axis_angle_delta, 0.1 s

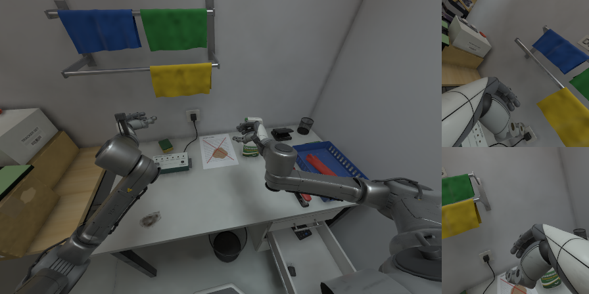R 627 -188 1049, 64 58 -51, 75 -60 26, 34, tips 14 26 134, 25 75 135, 7 76 135, -11 76 131. L 677 143 1134, 79 -58 -19, -56 -82 12, 34, tips 15 -26 134, 25 -76 135, 6 -76 135, -11 -76 131. Base. Head -11 43. Camera 136 -18 1455, 72 -14 -68, -20 -98 0

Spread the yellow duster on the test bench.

right position: 3.4 2.4 3.4; rotation: 0.90 -0.39 -0.20 9.5; gripper: 3.4; thumb: 0.0 0.0 0.0; ring: 0.0 0.0 0.0
left position: 1.6 0.0 0.4; rotation: -0.04 -0.94 -0.35 3.9; gripper: 3.3; thumb: 0.0 0.1 -0.1; index: 0.0 0.0 0.0
base: 0.0 0.0 0.0
